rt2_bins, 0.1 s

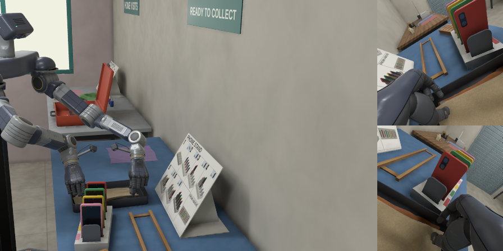R 469 -209 49, 21 -2 -98, 51 -85 12, 10, tips 15 29 124, 15 65 126, 6 43 73, -10 41 64, -21 39 60. L 639 -105 47, -9 -19 -98, -50 85 -12, 10, tips 15 -29 125, 15 -65 125, 6 -44 74, -10 -41 65, -22 -40 58. Base. Camera 1176 -1644 820, -19 94 -28, 98 21 4

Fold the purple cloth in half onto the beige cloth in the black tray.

0 129 127 129 126 127 128 227 128 128 128 128 128 128 128 128 129 128 128 129 128 128 128 129 127 129 126 127 128 228 128 128 128 128 128 128 128 128 128 128 128 128 128 128 128 128 128 128
